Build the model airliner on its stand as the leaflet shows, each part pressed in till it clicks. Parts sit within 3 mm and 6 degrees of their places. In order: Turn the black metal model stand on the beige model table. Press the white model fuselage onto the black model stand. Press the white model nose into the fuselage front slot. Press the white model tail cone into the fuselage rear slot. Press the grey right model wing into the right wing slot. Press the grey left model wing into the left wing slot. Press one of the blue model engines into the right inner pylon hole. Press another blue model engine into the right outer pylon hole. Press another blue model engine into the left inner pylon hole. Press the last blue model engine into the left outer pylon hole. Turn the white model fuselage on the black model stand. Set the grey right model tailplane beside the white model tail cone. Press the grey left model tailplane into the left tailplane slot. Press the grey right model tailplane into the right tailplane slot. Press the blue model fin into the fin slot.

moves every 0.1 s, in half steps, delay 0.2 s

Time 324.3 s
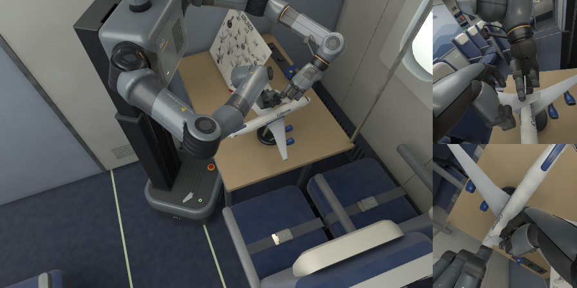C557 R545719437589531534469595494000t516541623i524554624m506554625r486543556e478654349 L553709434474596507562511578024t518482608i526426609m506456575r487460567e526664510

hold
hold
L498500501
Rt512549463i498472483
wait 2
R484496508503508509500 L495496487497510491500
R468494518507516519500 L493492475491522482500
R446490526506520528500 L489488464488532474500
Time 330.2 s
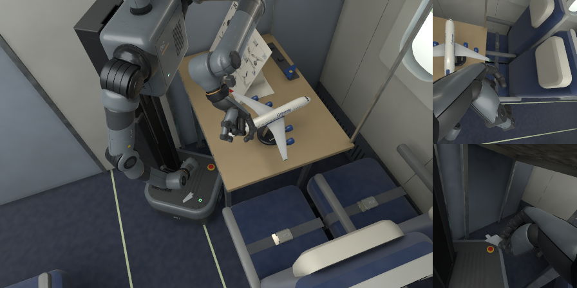C557 R440835428481591538568484572000t517541623i524554624m506553625r486543556e402720377 L501677360496559419431440460024t518482608i526426609m506456575r487460567e517629468

R499550503e508546510 L500550500e500546500
R501548502e507544508 L500548500e500544500
R500542500t513548464e501542502 L500542500e500540500
R500542500e500542500 L498540501e500540500
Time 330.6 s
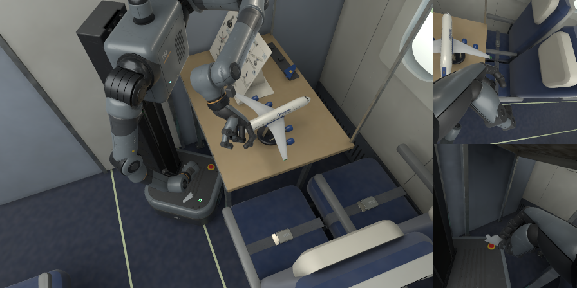C557 R440845428481591538568484572000t517541623i524554624m506553625r486543556e403729378 L501687359496559419431440460024t518482608i526426609m506456575r487460567e517639467

R500542500e500542500 L498542501e501542502
R500542500e500542500 L500542500e501542502
R500540500m500475482e497540497 L500540500e501540502
R500540500e497542499 L501540502e501542502
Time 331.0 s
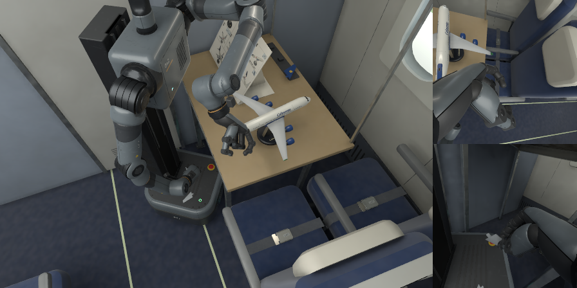C557 R441855428481591538568484572000t519541623i524554624m506551624r486543556e403738378 L501696359496559419431440460024t518482608i526426609m506456575r487460567e517648467

R500542500e501542502 L500542500e501544502
R500542500e501542502 L500542500e500542500
R500540500e499540498 L500540500e500540500
R500538500e499540496 L500538500e501538502
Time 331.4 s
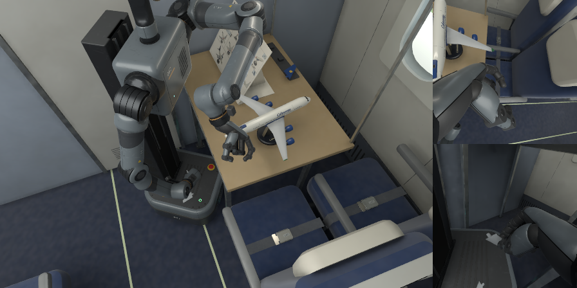C557 R440864428481591538568484572000t519541623i524554624m506551624r486543556e403748379 L501706359496559419431440460024t518482608i526426609m506456575r487460567e517657467

R500542500e500542500 L500540500e500540500
R500542500e500542500 L500540500e501542502
R500542500e501542502 L500544500e501544502
R500540500e500540500 L500542500e501542502
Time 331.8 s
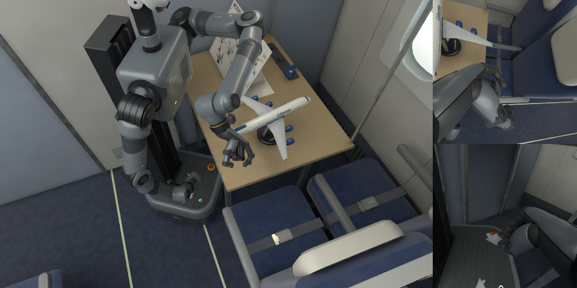C557 R440874428481591538568484572000t519541623i524554624m506551624r486543556e403756378 L501715359496559419431440460024t518482608i526426609m506456575r487460567e517666467

R500540500t510549463i498470481e499540498 L500540500e501540502
R500542500e500542500 L500540500e501540502
R500540500e497542499 L500540500e501540502
R501538502e497540497 L500540500e501540502
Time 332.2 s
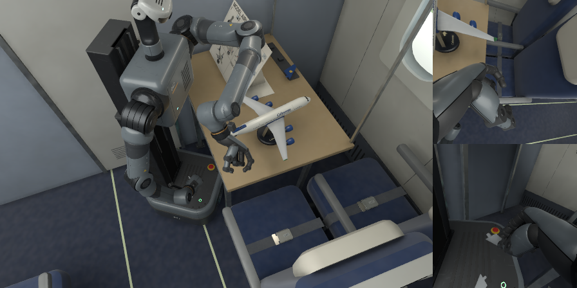C557 R440882428481591538568484572000t518541623i524554624m506552624r486543556e403765378 L501723359496559419431440460024t518482608i526426609m506456575r487460567e517675467

R500540500e499542498 L501540502e501542502
R500542500e500542500 L499540503e501542502
R500544500e500542500 L498542501e500542500
R500542500e500542500 L500542500e500542500
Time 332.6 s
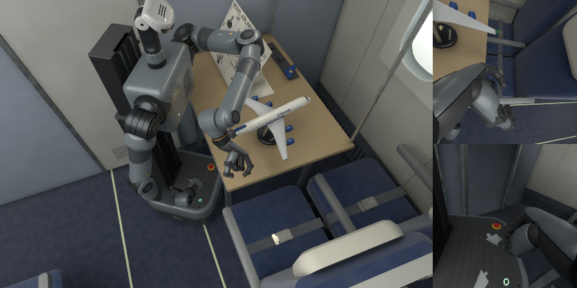C557 R441890428481591538568484572000t518541623i524554624m506552624r486543556e403774378 L501732360496559419431440460024t518482608i526426609m506456575r487460567e517684467

R500540500e500542500 L500542500e500542500
R500540500t510549464m500475483e500540500 L500542500e500542500
R500542500e500542500 L500542500e500542500
R500542500e499542498 L500542500e500542500
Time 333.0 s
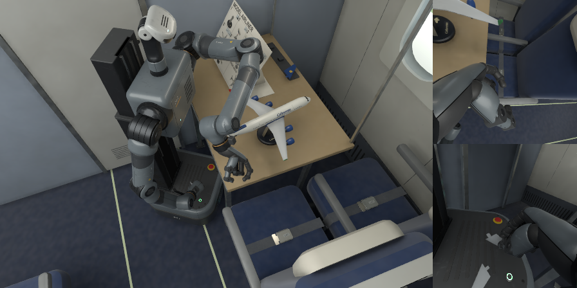C557 R441900428481591538568484572000t518541623i524554624m506552624r486543556e403783378 L501741360496559419431440460024t518482608i526426609m506456575r487460567e517693467

R500538500e496540495 L500536500e501540502
R500530500e491536488 L500530500e501536502
R497522499e492526490 L500522500e501528502
R498514501e497516497 L500514500e500516500
